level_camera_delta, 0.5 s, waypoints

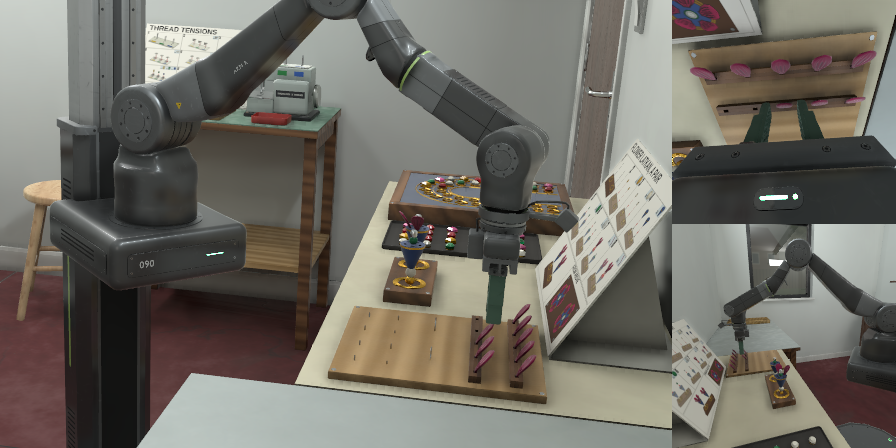R 251 473 1283, 0 100 0, -15 0 -99, 33. Base. Camera 538, 2 27 96, 100 -6 0

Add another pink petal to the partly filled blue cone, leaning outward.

R500526500500500500500 B500500500
